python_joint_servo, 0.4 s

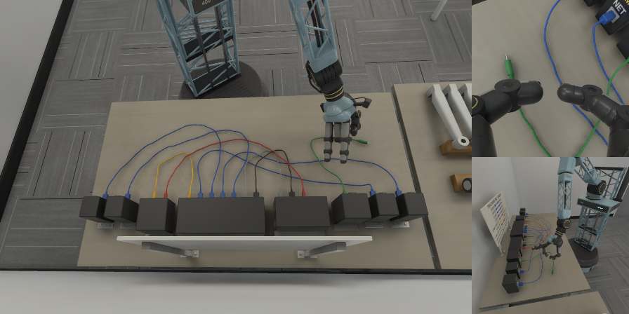R joints 7 54 20 113 16 -29 47, 815 136 94, 66 13 -74, 37 -92 16, 15, tips 0 -20 158, 30 125 157, 0 18 160, -30 123 158. Torso joints 569. Base. Camera 992 -383 976, -36 14 -92, 53 85 -7
arm.servo_j([0.113, 0.947, 0.344, 1.970, 0.287, -0.501, 0.812])
arm.gripper.move(0.015)
arm.move_thumb(0.000, -0.020, 0.158)
arm.move_index(0.030, 0.125, 0.157)
arm.move_middle(0.000, 0.018, 0.160)
arm.move_ring(-0.030, 0.123, 0.158)
torso.move(0.569)
base.move(0.000, 0.000, 0.000)

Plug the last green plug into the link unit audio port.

arm.servo_j([0.288, 1.086, 0.516, 1.885, -0.096, -0.346, 0.760])
arm.move_thumb(0.000, -0.021, 0.158)
arm.move_index(0.030, 0.124, 0.157)
arm.move_ring(-0.030, 0.124, 0.158)
